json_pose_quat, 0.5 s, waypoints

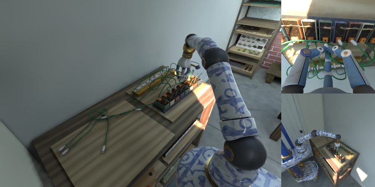R 526 -392 970, 8 11 -99, 49 86 13, 1, tips 0 -12 146, 6 3 146, -6 3 147. Base. Camera 106 406 1537, 56 -55 -63, -72 -69 -3
{"arm": {"position": [0.526, -0.392, 0.970], "rotation": [0.022, 0.257, 0.964, 0.064], "gripper": 0.001, "thumb": [0.000, -0.012, 0.146], "index": [0.006, 0.003, 0.146], "middle": [-0.006, 0.003, 0.147]}, "base": [0.000, 0.000, 0.000]}

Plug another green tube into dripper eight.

{"arm": {"position": [0.532, -0.396, 0.969], "rotation": [0.019, 0.262, 0.963, 0.065], "gripper": 0.000, "thumb": [0.000, -0.005, 0.142], "index": [-0.007, -0.004, 0.137], "middle": [0.008, -0.005, 0.137]}}
